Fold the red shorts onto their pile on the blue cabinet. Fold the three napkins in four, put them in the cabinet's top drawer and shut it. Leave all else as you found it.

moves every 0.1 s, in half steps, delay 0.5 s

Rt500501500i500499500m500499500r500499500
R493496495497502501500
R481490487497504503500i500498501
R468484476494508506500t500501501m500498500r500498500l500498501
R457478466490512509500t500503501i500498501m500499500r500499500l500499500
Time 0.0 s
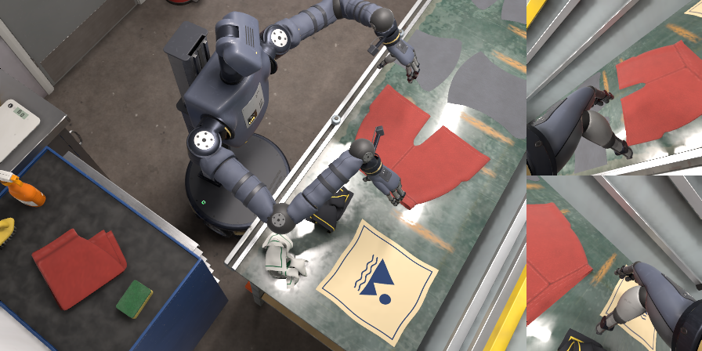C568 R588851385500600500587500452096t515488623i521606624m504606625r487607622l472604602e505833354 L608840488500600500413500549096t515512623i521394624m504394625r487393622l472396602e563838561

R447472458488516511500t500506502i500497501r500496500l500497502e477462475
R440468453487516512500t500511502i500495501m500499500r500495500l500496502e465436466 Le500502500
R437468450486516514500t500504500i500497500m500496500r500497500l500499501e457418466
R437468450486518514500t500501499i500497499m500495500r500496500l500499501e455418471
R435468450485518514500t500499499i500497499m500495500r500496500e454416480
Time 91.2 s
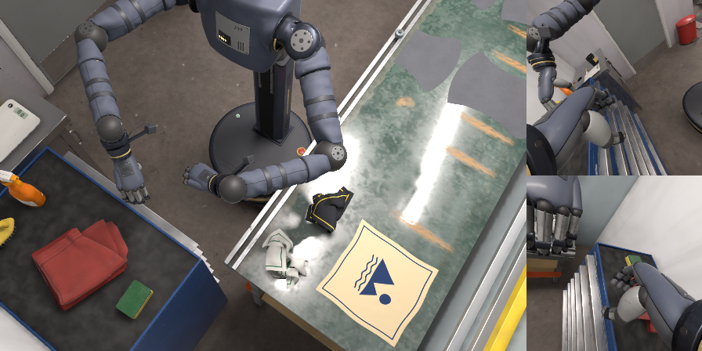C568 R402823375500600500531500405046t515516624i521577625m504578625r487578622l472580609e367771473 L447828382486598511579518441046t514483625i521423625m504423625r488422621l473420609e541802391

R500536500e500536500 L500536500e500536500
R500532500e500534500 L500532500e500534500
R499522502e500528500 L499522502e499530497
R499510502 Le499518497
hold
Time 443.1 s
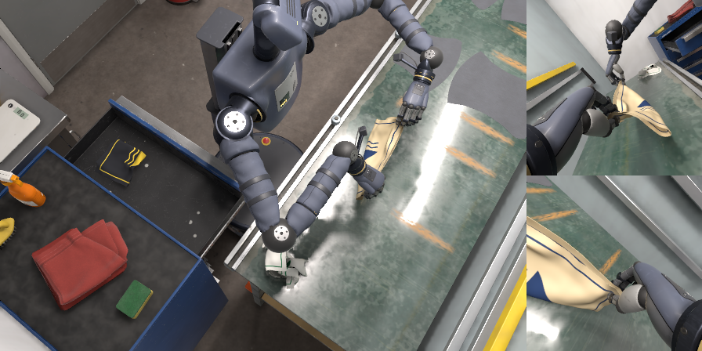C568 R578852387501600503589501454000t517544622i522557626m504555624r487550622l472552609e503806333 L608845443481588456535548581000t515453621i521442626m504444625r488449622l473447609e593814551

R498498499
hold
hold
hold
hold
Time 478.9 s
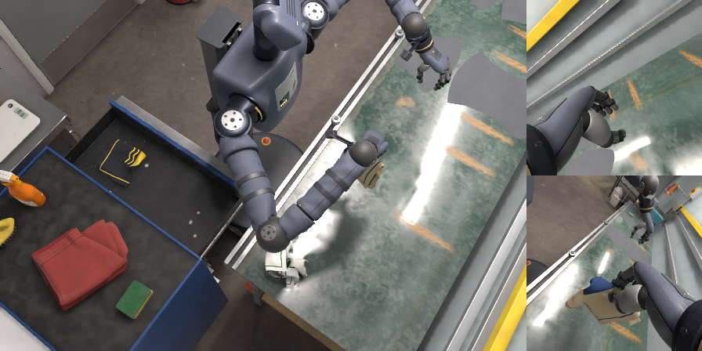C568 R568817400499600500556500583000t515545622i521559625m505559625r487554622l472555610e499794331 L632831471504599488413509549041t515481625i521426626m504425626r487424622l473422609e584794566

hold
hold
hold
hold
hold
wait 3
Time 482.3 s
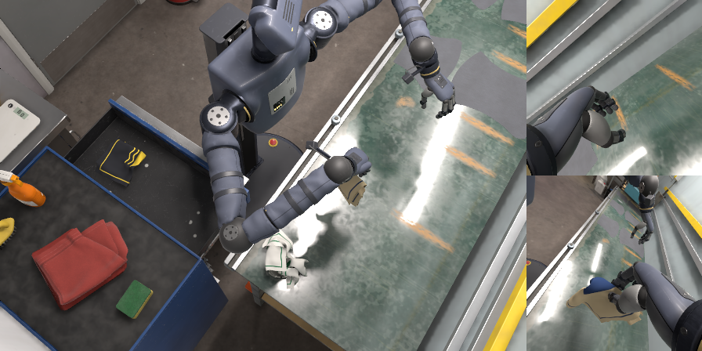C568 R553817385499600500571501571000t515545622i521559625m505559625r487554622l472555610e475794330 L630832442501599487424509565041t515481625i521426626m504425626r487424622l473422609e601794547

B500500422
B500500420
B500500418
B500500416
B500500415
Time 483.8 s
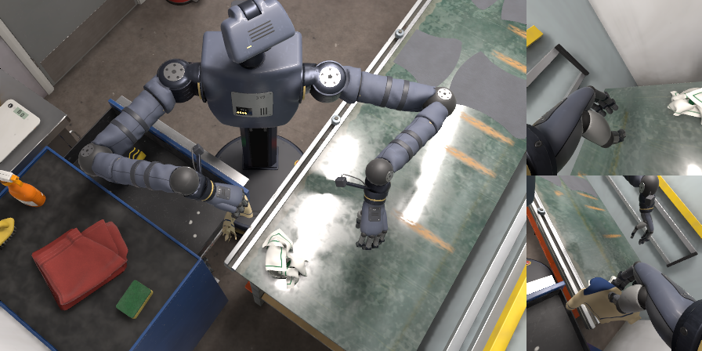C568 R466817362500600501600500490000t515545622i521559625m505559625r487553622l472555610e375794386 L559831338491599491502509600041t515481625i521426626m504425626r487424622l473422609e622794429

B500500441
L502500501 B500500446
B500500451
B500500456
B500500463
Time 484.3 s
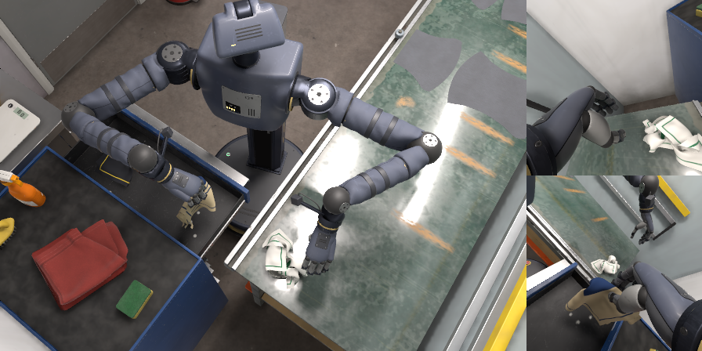C568 R439817371500600501593500463000t515545622i521559625m504559625r487553622l472555610e357794420 L521831323489599494529509595041t515481625i521426626m504425626r487424622l473422609e606794392

B500500469
R503498499 L502500501 B500500475
B500500482
L504500499 B500500489
hold
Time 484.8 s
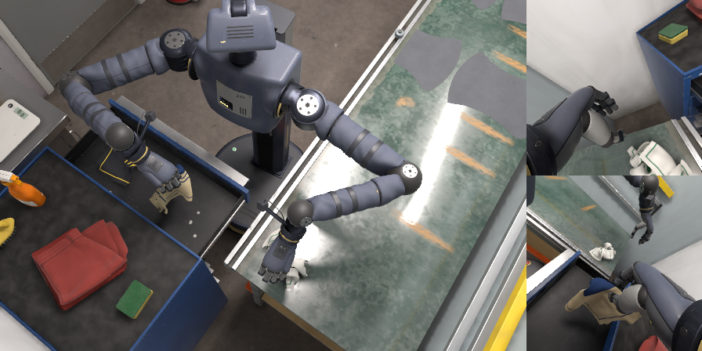C568 R422817382500600501584500447000t515545622i521559625m504559625r487553622l472555610e351794447 L494831319488599496547509588041t515481625i521426626m504425626r487424622l473422609e589794370

hold
hold
B500500500
hold
hold
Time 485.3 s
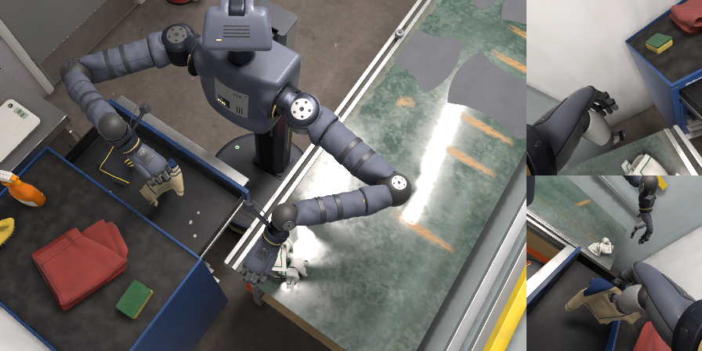C568 R416817386500600501580500441000t515545622i521559625m504559625r487553622l472555610e350794458 L484832318488599497553509584041t515481625i521426626m504425626r487424622l473422609e581794361

hold
hold
hold
hold
hold
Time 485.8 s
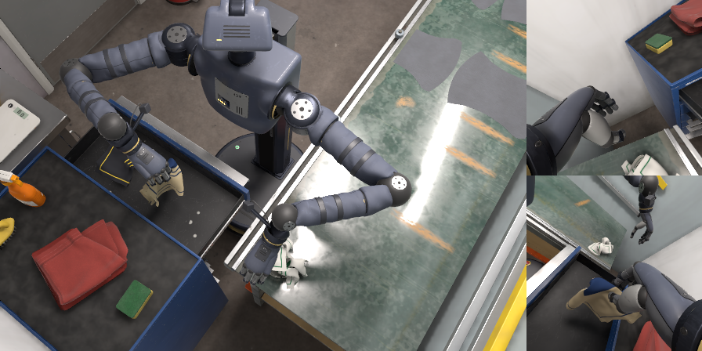C568 R416817386500600501580500441000t515545622i521559625m504559625r487553622l472555610e350794458 L484832318487599497553509584041t515481625i521426626m504425626r487424622l473422609e581794361

hold
hold
hold
hold
hold
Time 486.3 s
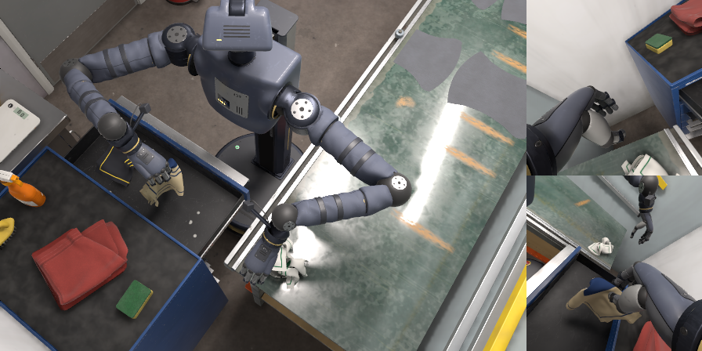C568 R416817386500600501580501441000t515545622i521559625m504559625r487553622l472555610e350794458 L484832318487599497553509584041t515481625i521426626m504425626r487424622l473422609e581794361

hold
hold
hold
hold
R503508499497500497500
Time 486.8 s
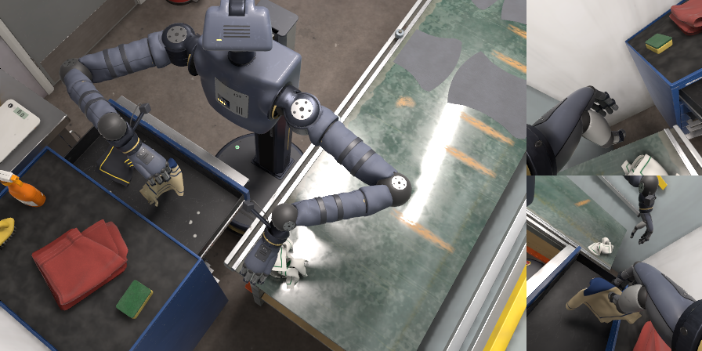C568 R416817386500600501580501441000t515545622i521559625m504559625r487553622l472555610e350794458 L484832318487599497553509584041t515481625i521426626m504425626r487424622l473422609e581794361

R504518499493500491500
R505530498488500485500
R505538498486500480500
R505546498483498477500
R504552499481498474500
R502554501481498474500
R499554502481500474500
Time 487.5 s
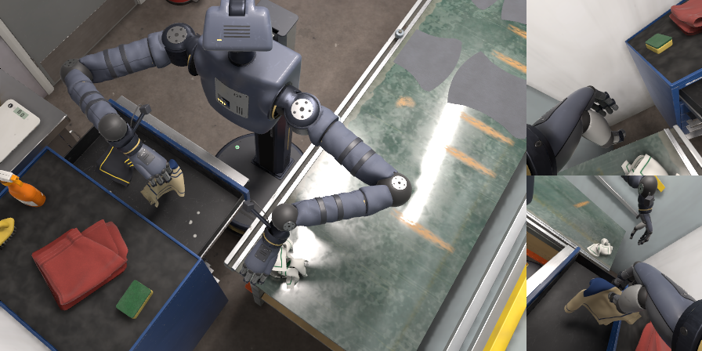C568 R417819386503600498580497441000t515545622i521559625m504559625r487553622l472555610e349796460 L484832318487599497553509584041t515481625i521426626m504425626r487424622l473422609e581794361

R499556504483500477500
R496558505484500479500
R492558506484500479500
R489556507486500480500e517542542
R483550513490500486500
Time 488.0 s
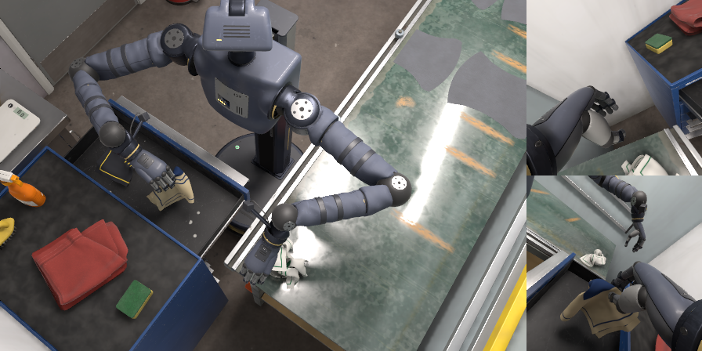C568 R419832385524596483578471444000t515545622i521559625m504559625r487553622l472555610e349810471 L484832318487599497553509584041t515481625i521426626m504425626r487424622l473422609e581794361

R475544517
R469538523499500497500
R463532525
R462530529501500503500
R463530527502500505500
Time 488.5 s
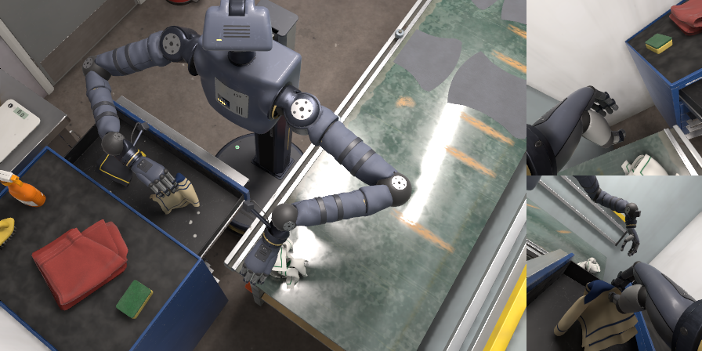C568 R418847386543585469569448450000t515545622i521559625m504559626r487553622l472555610e353824484 L484831318487599497553509584041t515481625i521426626m504425626r487424622l473422609e581794361

R463530525504500506500
R465532526505500504500
R466534524504498506500
R466536524506498508500
R466536524506500508500i499480492e497488514
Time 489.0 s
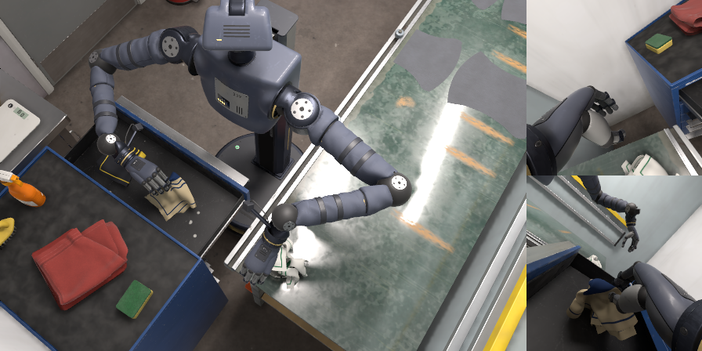C568 R409857392545583468568445451000t515545622i521559625m504559626r487553622l472555610e355827494 L484832318487599497553509584041t515481625i521426626m504425626r487424622l473422609e581794361

R469536523506500506500e497488514
R469536523504500506500
R468534525502500505500r500499500
R466530524503500503500t505526486
R469522521503500503500
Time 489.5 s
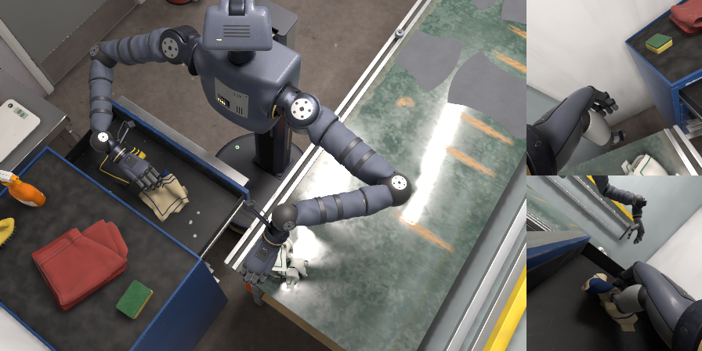C568 R399866399540587471571451450000t515545622i521559625m504559626r487553622l472555610e355825499 L484832318487599497553509584041t515481625i521426626m504425626r487424622l473422609e581794361

R475516517503500503500
R483510513
R492506506l501499500
R497502501
hold
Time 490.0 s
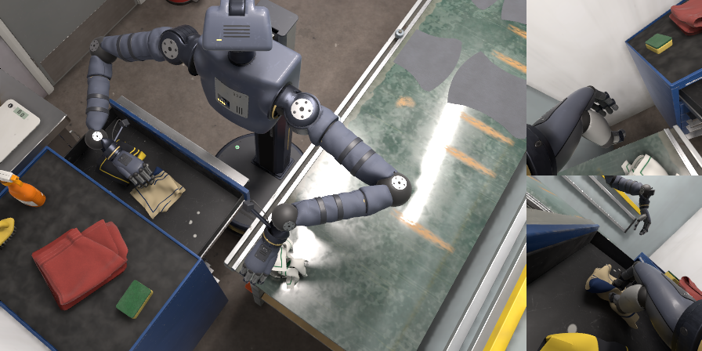C568 R390875405536590474573456448000t514545622i519559625m504559625r487553622l472555610e356824503 L484831318487599497553509584041t515481625i521426626m504425626r487424622l473422609e581794361

hold
hold
hold
hold
hold
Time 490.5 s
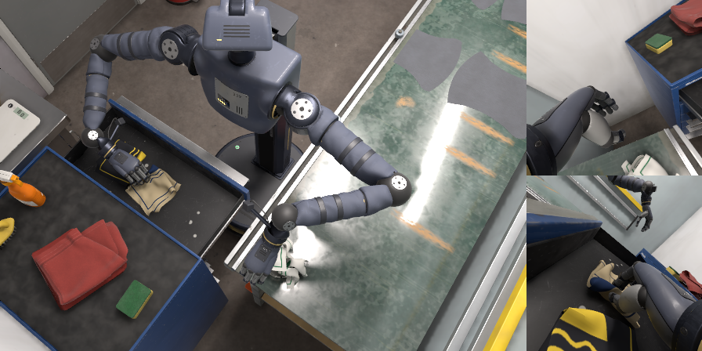C568 R386878408535591476574457447000t514545622i519559625m504559625r487553622l472554610e356823505 L484831318487599497553509584041t515481625i521426626m504425626r487424622l473422609e581794361

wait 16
Rt504522489i501482493m500491496
Rt504517493i502485495m500493497
Rt503515493i501486495
R499500502t502508497i501490497m501495498r500502500l499503500
Rt500494501i500499499m501500499r500507500l499508500
R497498503t500488502i500502500m500503500r500508500l500508500
R495498502t500486502i500505500m500505500r500509500l499509500
R494498504t500488501i500507500m500506500r500507500l500506500
R494496506501500503500i500506500m500505500r500506500l500506500
R491490507502500505500t500495500i500505500m500505500r500505500l501505500
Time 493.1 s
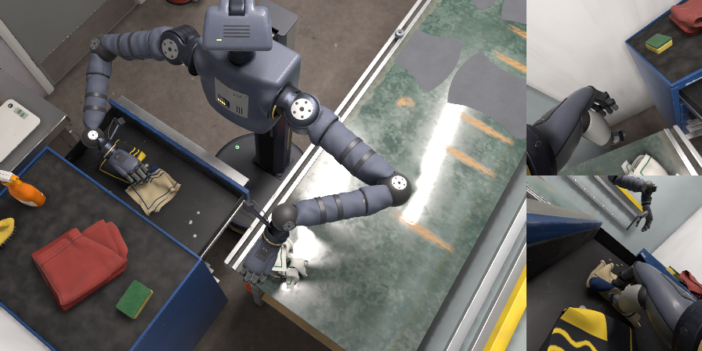C568 R386878408535591476574458447000t515544622i521558626m504558625r487553622l472555609e356823505 L484832318487599497553509584041t515481625i521426626m504425626r487424622l473422609e581794361

R487482508502500505500t500495500i500505500m500505500r500505500l501506500
R486476510504500506500t500495500i500505500m500505500r500505500l500505500
R488470511506500506500t500495500i500505500m500505500r500505500l500505500
R488458509507500511500t500495500i500505500m500505500r500505500l500504500
R493450508510500514500t500494500i500505500m500505500r500505500l500506500
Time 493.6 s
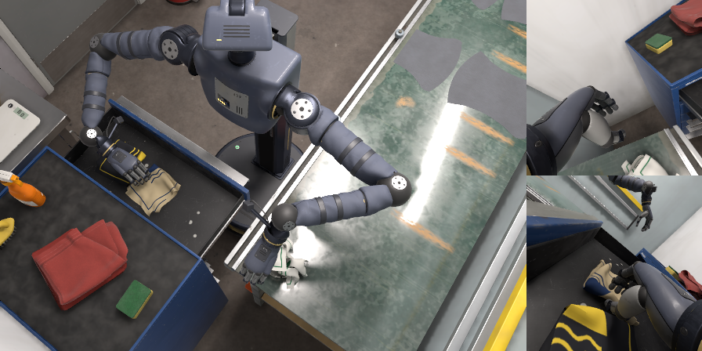C568 R385877409534591476574459447021t515529624i521565625m504565625r487565622l472567610e356822506 L484832318487599497553509584041t515481625i521426626m504425626r487424622l473422609e581794361

R498442506512502515500m500504500
R503440503511504512500i500503500m500503500r500503500
R508440501509504512500t500498500
R513442498509506512500t500498500i500502500m500502500r500502500l500501500
R517442493507508509500m500501500
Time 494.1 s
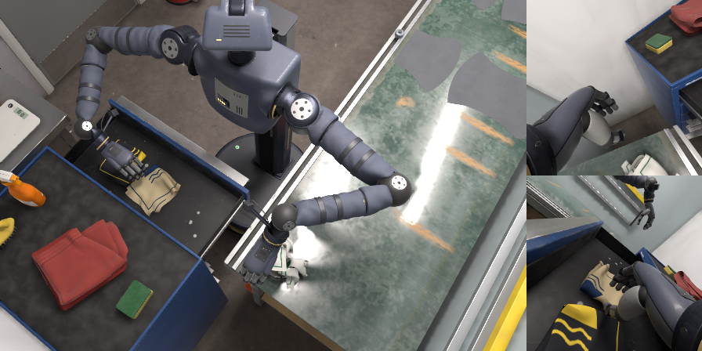C568 R381869412526595481577468445036t515522624i521572625m504572625r487573622l473574610e354816508 L484832318487599497553509584041t515481625i521426626m504425626r487424622l473422609e581794361

R522444491507506509500m500501500l500502500e491482484
R527448490507506509500
R525454490506506508500t500499500i500501500m500501500r500501500
R520464492504504506500
R515476495503502503500
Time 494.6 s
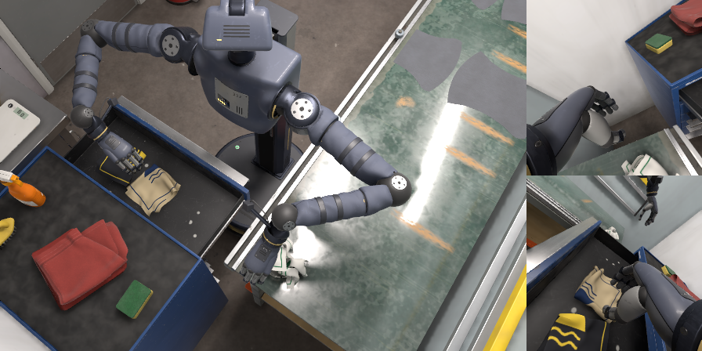C568 R382853413514598489577482439044t515517624i521576626m504577625r487577622l472579610e352809509 L484832318487599497553509584041t515481625i521426626m504425626r487424622l473422609e581794361

R508490496
hold
hold
hold
R504506495500502500500
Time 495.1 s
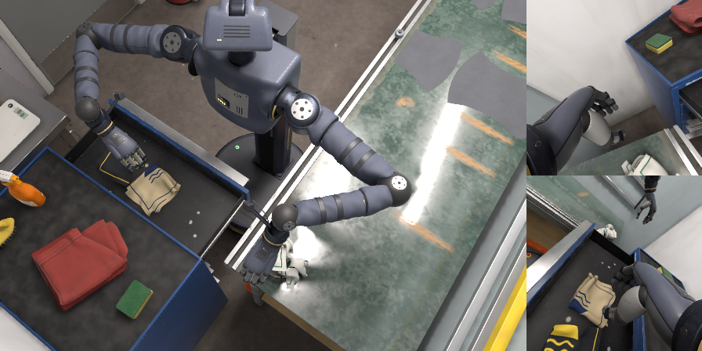C568 R388841410506600494575491435046t515516624i521577626m504578625r487578622l472580610e350806504 L484832318487599497553509584041t515481625i521426626m504425626r487424622l473422609e581794361

R510512489497504501500t500501500i500499500r500499500l500499500
R517520483496506505500t500505500i500497500m500499500
R521528478497508508500t500502500m500497500r500498500l500498500
R526532473497510508500t501509499i500495499
R527534471495510507500t500501500i500499500m500497500r500497500
R528536469495510507500t500505500i500496500m500499500l500498500
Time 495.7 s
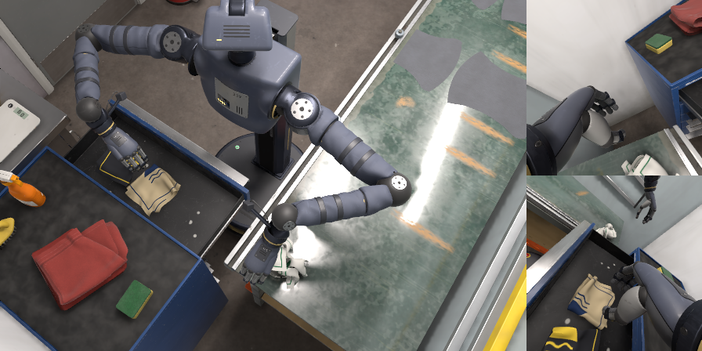C568 R389841409506600494575492434047t515516624i521578626m504578625r487578622l472580610e350807502 L484831318487599497553509584041t515481625i521426626m504425626r487424622l473422609e581794361

R530536470495512507500t500498501i500500501m500498500
R526532473494510506500t500503500i500498500l500498500
R523528476494508506500t500498500i500501500m501500500r500499500l500498500
R519522481496506505500m500499500
R514516486499506504500
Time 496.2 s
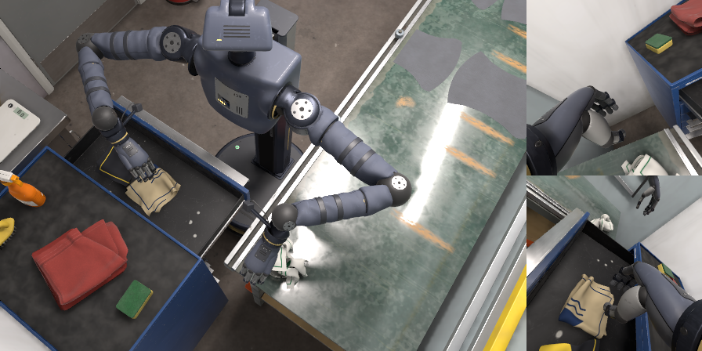C568 R395848403500600491570494429036t515523624i521573625m504575625r487576622l472578610e350811497 L484832318487599497553509584041t515481625i521426626m504425626r487424622l473422609e581794361

hold
R503502499
hold
hold
R499490502 L489500507
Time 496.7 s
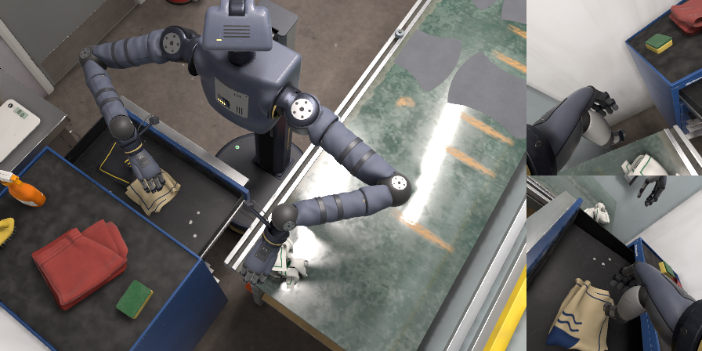C568 R401857395493599488564495423037t515522624i521573626m504573625r487574622l472575610e351818489 L484831318487599497553509584041t515481625i521426626m504425626r487424622l473422609e581794361

R499480502501502498500t500499500m500501500l500501500 L476500513
R499468504501506498500 L463500521499498497500
R499462504501508498500i500501500m500502500r500501500 L452502528r500501500
R499458504503508497500m500501500 L444502533499498497500
R496460505503510497500 L441502536499498497500
R491466507502516494500 L441504534501496498500
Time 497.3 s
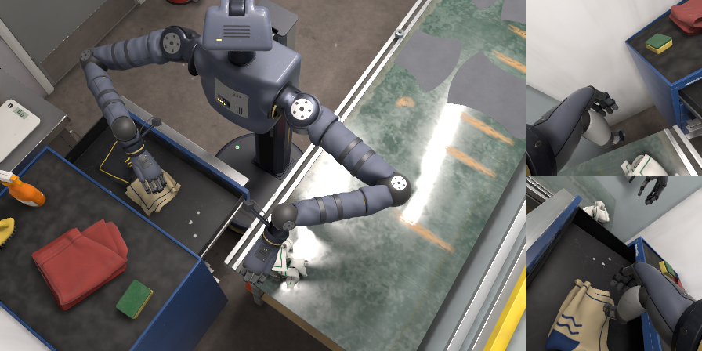C568 R402857395492599488563495422037t515521624i521573626m504572625r487573622l472575610e351819488 L483832319487599497553509584041t515481625i521426626m504425626r487424622l473422609e580794361

R484472509503524492500t500499500i500501500r500501500l500501500 L443504535501494498500t500499500l500501500
R478476514503528492500 L445504536501494498500
R471476517501528492500 L445504536499494497500e429508466
R465480522501528492500 L446506534499494497500
R460482522503528492500t500499500m500501500 L448506534501494498500i500501500m500501500
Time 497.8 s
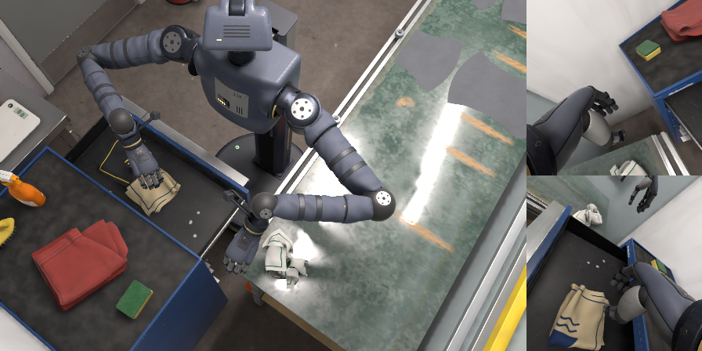C568 R402847396494599490557495418039t515520624i521574626m504574625r487574622l472576610e350815487 L470832326489599496552509585041t515481625i521426626m504425626r487425622l473422609e568798351

R458484523503528492500 L450508533501494498500
R458486523503528492500 L451506531499494497500r500501500l500501500
R462490525501528492500 L453506532501494498500
R462490523501528492500 L453506532501494498500t500499500
R464492523498528493500 L455508531501496498500e429498496
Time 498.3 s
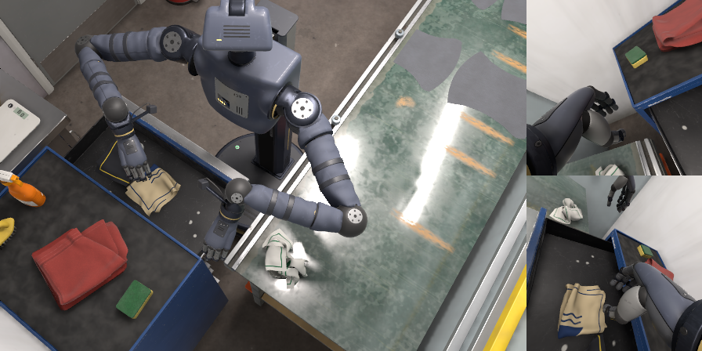C568 R395840400499600492535493406040t515519624i521575626m504574625r487575622l472577610e349810495 L455833336491600495547508588040t515480625i521426626m504425626r487425622l473423609e549802342

R464492523498528493500 L456508529499496497500i500501500
R463492525498528493500 L458508530499496497500
R463492525496528492500 L459510532501494498500m500501500r500501500l500501500
R463494525497528490500 L459510532501494498500e439492504
R461496527499528491500 L461510533501496498500t500499500e443480505
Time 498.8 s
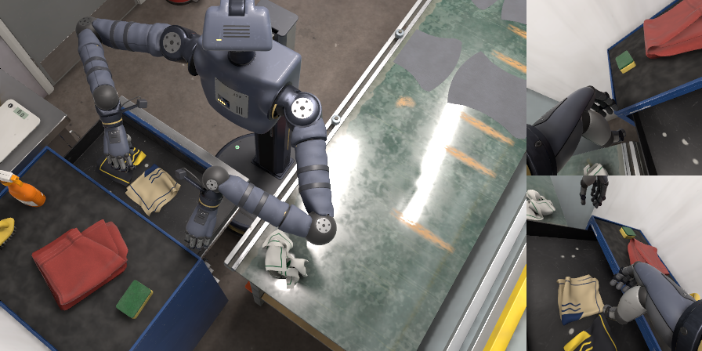C568 R384837407505600493508493401041t515519624i521575626m504575625r487575622l472577610e351803508 L441835345494600495542507591039t515480625i521426626m504426626r487426622l473424609e528805338

R461496527498528493500 L462510529501496498500e447474507
R463496527498528493500 L464512530501494498500e449472507
R465498526498526493500 L467510527e452468509
R467498522498522493500 L470508524500496500500i500501500l500501500e459468509
R474498519498518495500 L479506518e467478510
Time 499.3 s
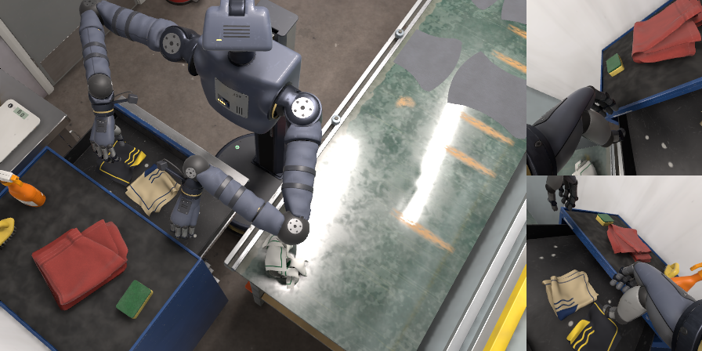C568 R374835413510599488481491402041t515519624i521575626m504575625r487575622l472577610e356795521 L430838353496600495538506592038t515480625i521427626m504427626r487427622l473425609e510805338

R483500513499512497500 L486504514500498500500e479482505
R493500508500506500500 L494504506
R497498501500502500500
hold
hold
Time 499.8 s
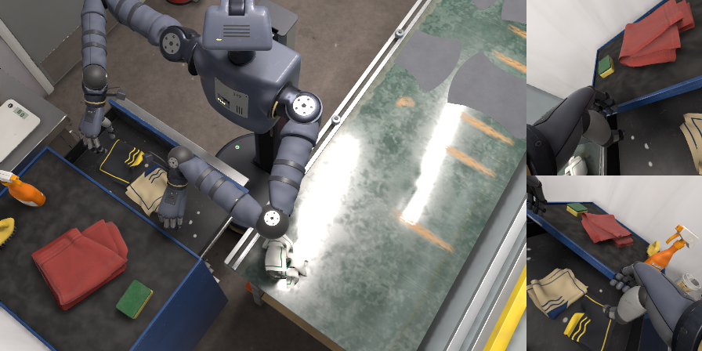C568 R365834420514598484457491410041t515519624i521575626m504575625r487575622l472577610e362786530 L421841360498600495534505594037t515479625i521428626m504427626r487427622l473425609e497797341

hold
B500500505
B500500514
B500500525
L503500497 B500500535
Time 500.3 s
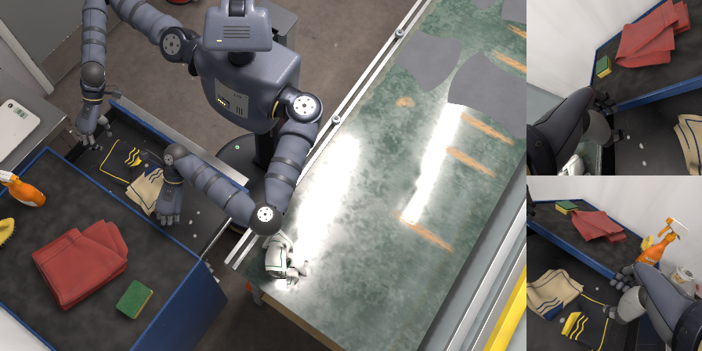C568 R362834422514597482452491413041t515519624i521575626m504575625r487575622l472577610e363784532 L418841362498600495533505594036t515479625i521428626m504427626r487427622l473426609e494795342

B500500544
R503500499 B500500552
R503500499 B500500559
B500500566
R501500498 L503500499 B500500571
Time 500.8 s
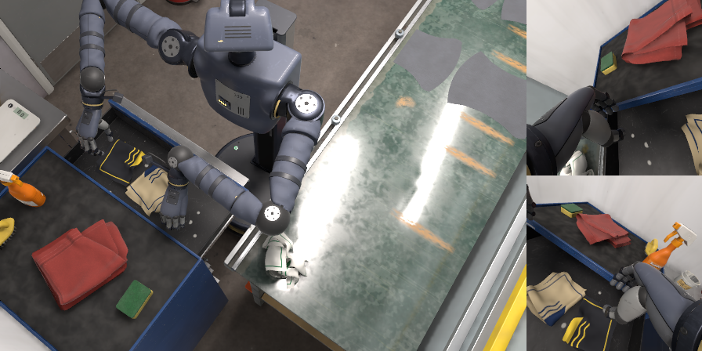C568 R364834416515597483456491411041t515519624i521575626m504575625r487575622l472577610e361784527 L424841359498600495528506596036t515479625i521428626m504427626r488427622l473426609e499795342

B500500575
B500500578
R502498501 B500500580
B500500581
B500500580
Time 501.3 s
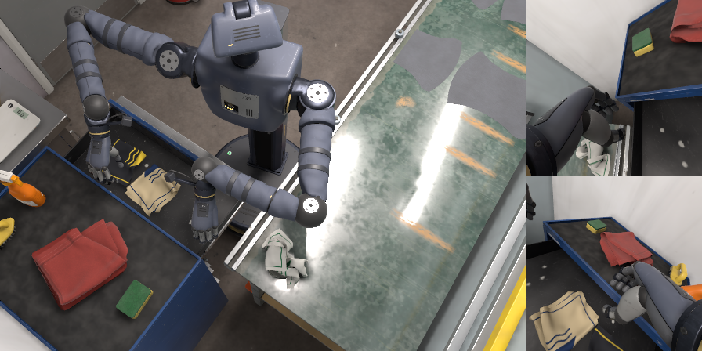C568 R378834390518597487477491403041t515519624i521575626m504575625r487575622l472577610e351785501 L449841348499600495506505600036t515479625i521428626m504427626r487427622l473426609e524795347

B500500578
B500500574
B500500569
L499498502 B500500563
B500500556
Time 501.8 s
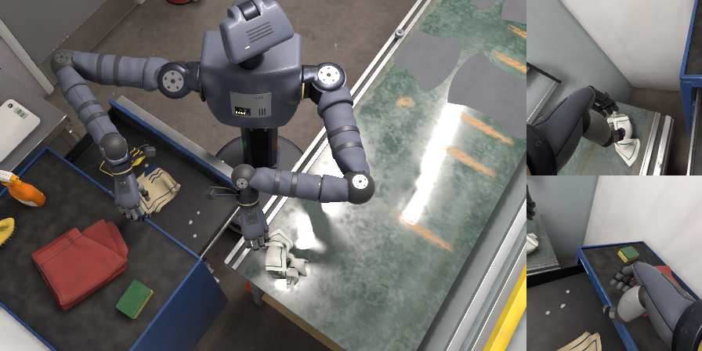C568 R405834362521597493506491401041t515519624i521575626m504575625r487575622l472577610e346785460 L485841342501600495477505597036t515479625i521428626m504427626r487427622l473426609e557795364

B500500548
R497500501 B500500540
L498500499 B500500531
B500500520
B500500510
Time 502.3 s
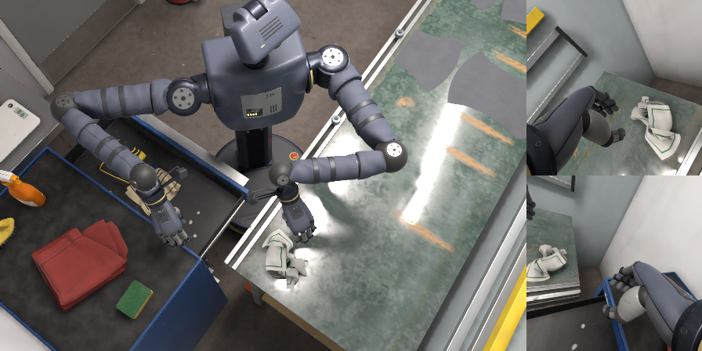C568 R435834345522597499532491406041t515519624i521575626m504575625r487575622l472577610e353785422 L517841347502600495452505588036t515479625i521428626m504427626r487427622l473426609e581795387

R496500501 L496500501
hold
hold
R502500501
hold
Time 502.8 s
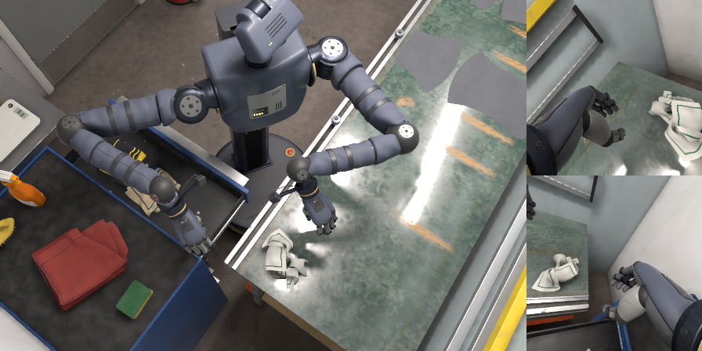C568 R450834340522597501543491410041t515519624i521575626m504575625r487575622l472577610e360785405 L531841351503600495442505581036t515479625i521428626m504427626r487427622l473426609e591795401

hold
hold
L495508502e493496495
Re500500500 L488518504500498500500e490494492
L483528507e483492488
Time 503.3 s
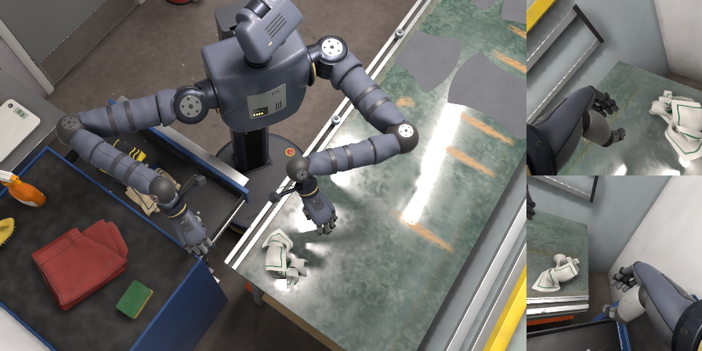C568 R450834340522597501543491410041t515519624i521575626m504575625r487575622l472577610e360784404 L531841351503600495442505581036t515479625i521428626m504427626r487427622l473426609e591795401

L479536505500496500500e479504488
Re500494500 L474546508500496500500e474522484
L470548506500496500500t500499500m500501500r500501500
L470552506500494500500
L471548505500494500500
L472550507500496500500
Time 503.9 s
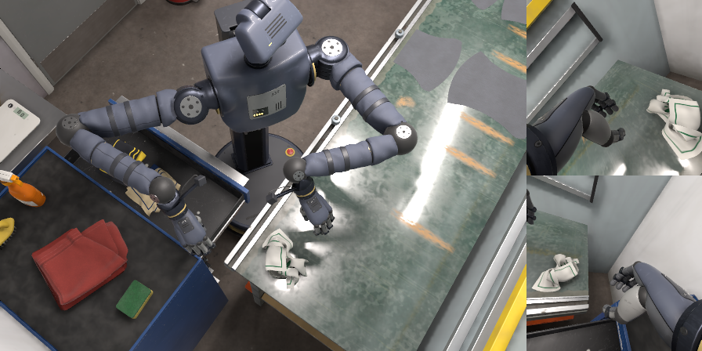C568 R450834340522597501543491410041t515519624i521575626m504575625r487575622l472577610e360785404 L529845352503600495441506581036t515479625i521428626m504427626r487427622l473426609e589793400

L472550507500496500500
L471550505500494500500e464530489
L471550503e463530491
L470550502501496503500e470528494
L468552501503496503500
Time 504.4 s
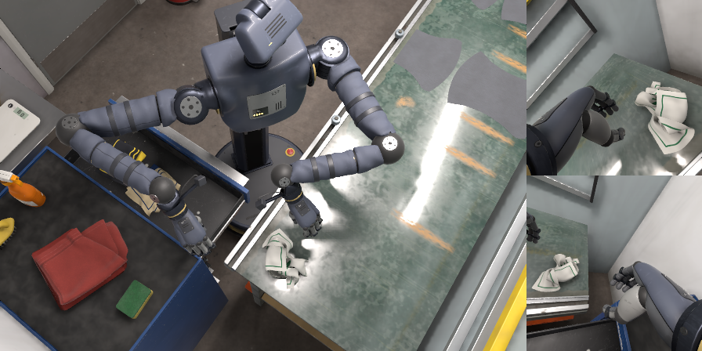C568 R450834340522597501543491410041t515519624i521575626m504575625r487575622l472577610e360784404 L521858354503600496437505578035t515478625i521428626m504428626r488428622l473426609e581801395

L470550500505498504500
L477550500
L489550500501500503500
L496546501501500503500
L502536501
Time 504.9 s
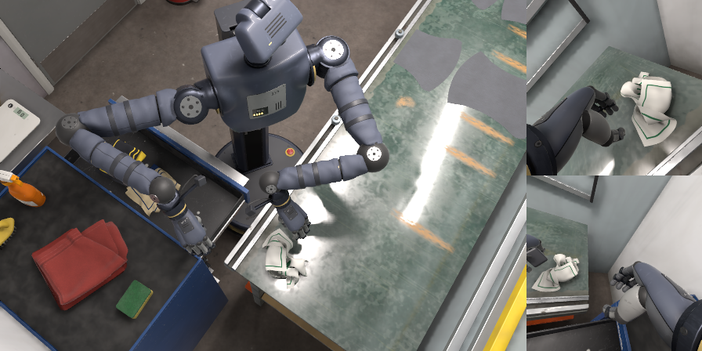C568 R450834340522597501543491410041t515519624i521575626m504575625r487575622l472577610e360784404 L513872355503600496434505575035t515478625i521428626m504428626r488428622l473426609e572810393

L502526501
L500514500
L500504500
hold
hold
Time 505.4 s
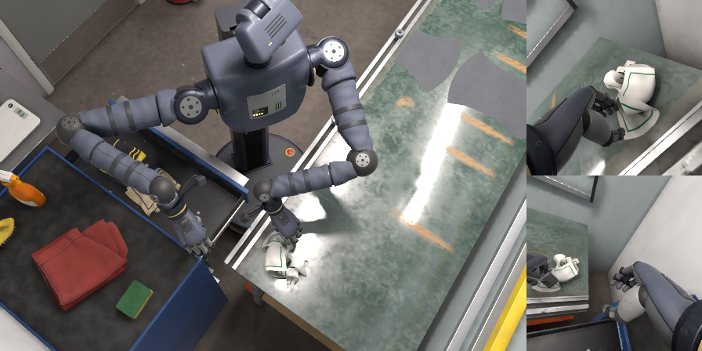C568 R450834340522597501543491410041t515519624i521575626m504575625r487575622l472577610e360784404 L508886355501600499433501574035t515478625i521428626m504428626r488428622l473426609e566818394

hold
hold
hold
hold
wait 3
L500502500t500499500i500501500m500501500r500501500l500501500
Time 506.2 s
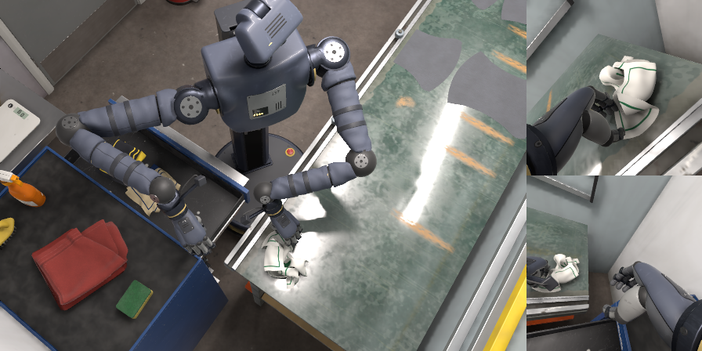C568 R450834340522597501543491410041t515519624i521575626m504575625r487575622l472577610e360784404 L508889355501600499433501574035t515478625i521428626m504428626r488428622l473426609e566820394

L500504500
L500506500
L500506500
L500506500
L499506502
L499506502
L500506500
hold
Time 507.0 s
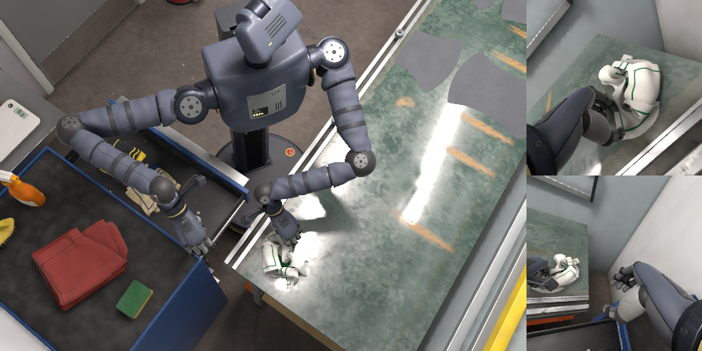C568 R450834340522597501543491410041t515519624i521575626m504575625r487575622l472577610e360784404 L508890355501600499433501574033t515477625i521429626m504429626r488429622l473426609e566821394

L502506501t500501500m499500500
hold
hold
Lm500499499
Li500499499
Lt501497499i500503499m500502499r500507500l500507500
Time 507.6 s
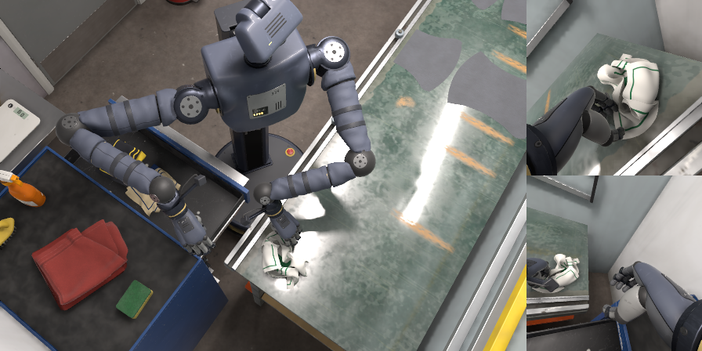C568 R450834340522597501543491410041t515519624i521575626m504575625r487575622l472577610e360784404 L508891355500600499433501574033t515477624i521429626m504429626r488429622l473426609e566822395

Lt501488498i500507499m500504500
Lt502480495i500511498m500507499
Lt502477493i500512497m501506498
Lt502482494i500510497m501506498r500502500l500503500
L500504500t501493498i500505499m500504499r500503500l500504500
Lt500502502i500501501m500502501r500503500
Lt499505502i500500501r500503500l500503500
L500506500t499506503r500503500l500503500
